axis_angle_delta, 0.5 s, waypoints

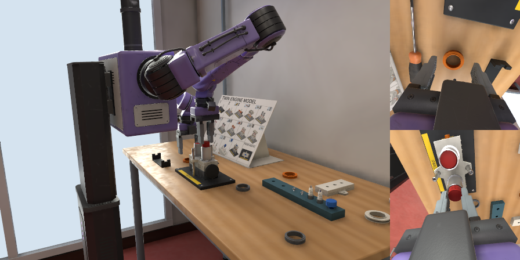R 281 -52 153, 0 -1 -100, 100 -2 0, 27. L 318 181 59, 0 0 -100, -100 2 0, 72. Base. Camera -248 -1070 416, 42 89 -19, 90 -44 -4

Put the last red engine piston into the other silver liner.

right position: 0.0 0.0 -1.2; rotation: 0.71 -0.36 -0.61 0.1; gripper: 0.0
left position: 0.0 0.0 0.0
base: 0.0 0.0 0.0
